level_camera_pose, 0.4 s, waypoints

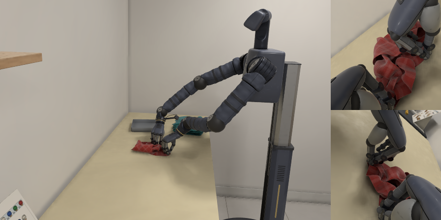R -17 711 1905, -2 100 -5, -19 -5 -98, 0, tips 14 42 125, 21 47 124, 4 52 126, -13 47 122, -28 49 109. L 33 711 1795, -6 100 0, 100 6 6, 0, tips 14 -38 124, 21 -43 123, 4 -50 125, -13 -47 122, -28 -49 110. Base. Camera 726, 1 24 97, 100 -3 0
R496678726498600495481495402000t500500500i500500500m500500500r500500500l500500500 L508678699494600500600506506000t500500500i500500500m500500500r500500500l500500500 B500500500

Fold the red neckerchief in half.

R496678726499600495481495402000t505531485i498484493m501490495 L508678698495600500600505506000t504471487i498512494m500510496r500499500
